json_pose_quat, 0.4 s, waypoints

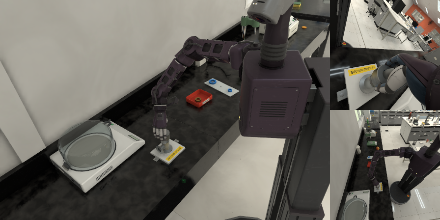R 445 -218 109, 0 1 -100, -11 99 1, 47, tips 13 10 105, 18 69 105, 3 69 105, -10 62 102, -24 64 91. Base. Camera 181 689 970, 21 -77 -60, -98 -18 -10
{"arm": {"position": [0.445, -0.218, 0.109], "rotation": [0.000, -0.057, 0.998, 0.004], "gripper": 0.047, "thumb": [0.013, 0.010, 0.105], "index": [0.018, 0.069, 0.105], "middle": [0.003, 0.069, 0.105], "ring": [-0.010, 0.062, 0.102], "little": [-0.024, 0.064, 0.091]}, "base": [0.000, 0.000, 0.000]}

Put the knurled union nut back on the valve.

{"arm": {"position": [0.445, -0.220, 0.110], "rotation": [-0.001, -0.369, 0.929, 0.003], "gripper": 0.032, "thumb": [0.014, 0.037, 0.099], "index": [0.017, 0.053, 0.102], "middle": [0.004, 0.058, 0.103], "ring": [-0.010, 0.061, 0.102]}}
